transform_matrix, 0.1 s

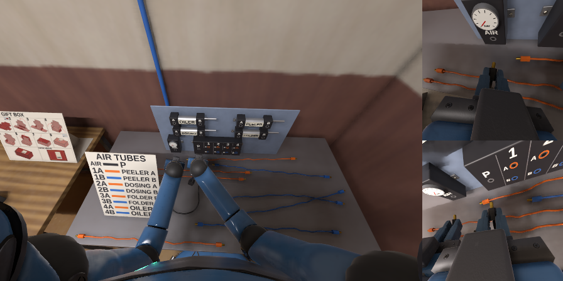R 576 103 873, 64 16 -75, -1 -98 -21, 16. L 575 229 846, 64 24 -73, 0 -95 -31, 16. Base. Camera 106 4 1638, 62 3 -78, 4 -100 0
right matrix: 0.764 -0.005 0.645 0.576 -0.140 -0.978 0.157 0.103 0.630 -0.210 -0.748 0.873; gripper: 0.016
left matrix: 0.768 0.001 0.641 0.575 -0.200 -0.950 0.241 0.229 0.609 -0.313 -0.729 0.846; gripper: 0.016
base: 0.000 0.000 0.000

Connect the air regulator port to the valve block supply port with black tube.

right matrix: 0.765 -0.004 0.644 0.595 -0.140 -0.977 0.160 0.111 0.629 -0.212 -0.748 0.856; gripper: 0.000
left matrix: 0.766 0.000 0.642 0.594 -0.201 -0.950 0.240 0.238 0.610 -0.313 -0.728 0.830; gripper: 0.000
